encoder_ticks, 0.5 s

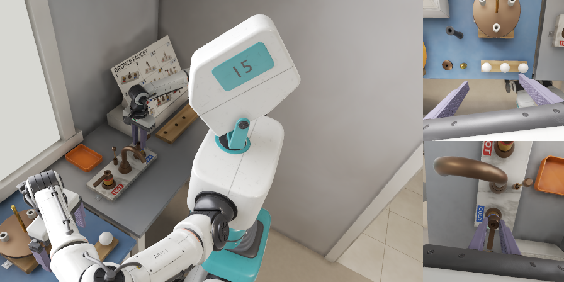R joints 88 44 -96 98 -93 83 153, 476 -213 97, 1 0 -100, 99 -16 1, 28. L joints -33 121 35 111 114 -80 37, 402 339 232, 0 0 -100, 0 -100 0, 128. Torso joints 355. Base. Camera -3 649 1087, 14 -71 -69, -94 -32 14
3050,2548,961,3163,994,2997,3793,28,1678,3425,2451,3312,3343,1139,2465,128,355,0,0,2048

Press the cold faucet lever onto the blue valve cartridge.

3045,2549,959,3164,994,2992,3792,0,1677,3428,2453,3308,3347,1137,2463,128,353,0,0,2048
